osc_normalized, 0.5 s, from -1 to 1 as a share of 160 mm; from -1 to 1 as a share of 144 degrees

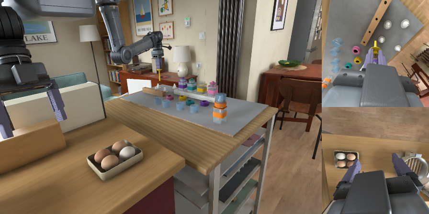R 385 -342 279, 33 -9 -94, -2 -100 9, 94. L 52 642 209, 0 0 -100, -14 99 0, 15. Base. Camera 805 -491 436, -52 77 -37, 84 53 -7

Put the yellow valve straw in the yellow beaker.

[0.000, 0.000, 0.000, 0.000, 0.000, 0.000, -1.00, 0.718, 0.040, 0.111, 0.000, 0.000, 0.000, 0.77, 0.000, 0.000, 0.000]
